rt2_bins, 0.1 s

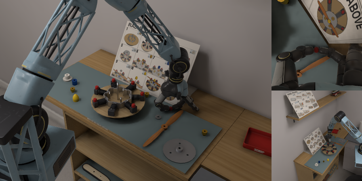R 610 -365 917, 12 7 -99, 52 -85 0, 13, tips 0 -20 158, 30 112 168, 0 16 160, -30 114 166. Base. Camera -526 -553 1844, 77 24 -59, 31 -95 1

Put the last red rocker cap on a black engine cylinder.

0 128 128 136 128 128 128 240 128 128 128 128 128 128 128 128 128 128 128 128 128 128 128
